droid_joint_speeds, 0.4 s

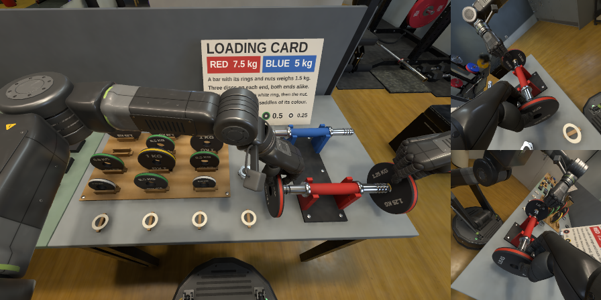R joints 88 95 -82 100 127 -87 -84, 318 -441 930, 0 0 -100, 1 100 0, 1, tips 15 36 124, 16 58 125, 6 45 63, -10 42 56, -22 42 51. L joints 96 12 -90 111 85 -53 11, 320 -137 929, 0 0 -100, 0 100 0, 1, tips 16 -36 124, 16 -58 125, 7 -46 63, -10 -43 56, -22 -42 51. Torso joints 242. Base. Head -2 47. Camera 116 -7 1323, 61 -2 -79, -3 -100 0

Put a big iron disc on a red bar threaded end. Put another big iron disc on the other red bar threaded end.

[0.00, 0.00, 0.01, 0.05, 0.00, 0.03, 0.05, 1.00, 0.000, 0.000, 0.000, 0.000, 0.000, 0.000, 0.000, 0.000, 0.000, 0.000, 0.000, 0.000, 0.000, 0.000, 0.000, 0.00, -0.05, 0.01, -0.04, 0.00, -0.01, 0.01, 1.00, 0.000, 0.000, 0.000, 0.000, 0.000, 0.000, 0.000, 0.000, 0.000, 0.000, 0.000, 0.000, 0.000, 0.000, 0.000, 0.000, 0.000, 0.000, 0.000, 0.00, 0.00]
